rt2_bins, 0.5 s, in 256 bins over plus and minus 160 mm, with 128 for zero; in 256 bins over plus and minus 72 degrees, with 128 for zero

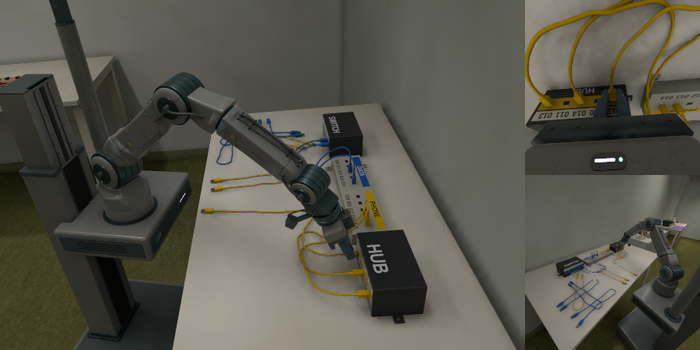R 724 -149 52, 39 9 -92, -22 97 0, 13. Base. Camera 753 -986 816, -22 81 -54, 97 21 -8

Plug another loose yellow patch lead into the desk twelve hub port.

0 136 131 127 128 125 129 254 128 128 128
